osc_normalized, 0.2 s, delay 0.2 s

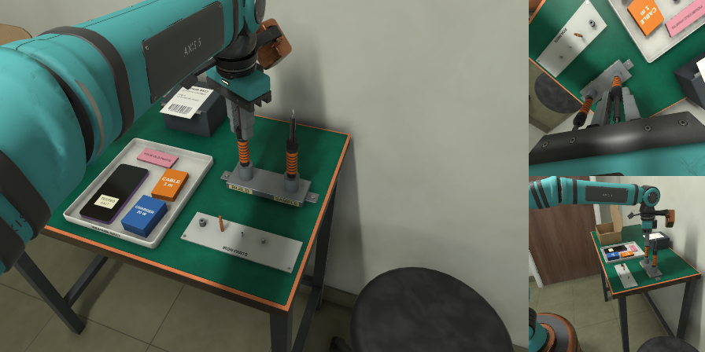R 767 -12 139, 0 0 -100, 52 86 0, 20. Camera 238 -217 582, 67 21 -71, 27 -96 -3

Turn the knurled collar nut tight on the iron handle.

[-0.002, -0.003, 0.000, 0.000, 0.000, 0.000, 0.36]
